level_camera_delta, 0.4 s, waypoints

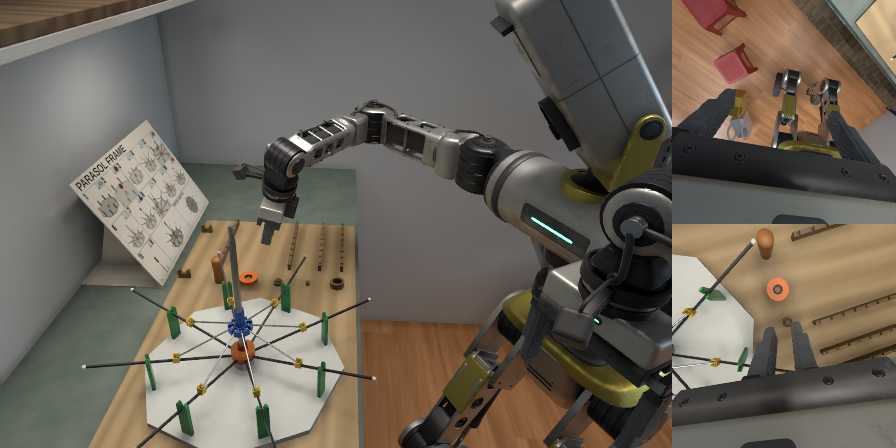R -130 538 839, -23 95 20, 11 -18 98, 19. L 258 379 315, 0 100 0, -43 0 90, 110. Base. Camera 701, 2 52 86, 100 -3 0

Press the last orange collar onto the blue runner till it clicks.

R486515520491454516500 L500500500 B500500500
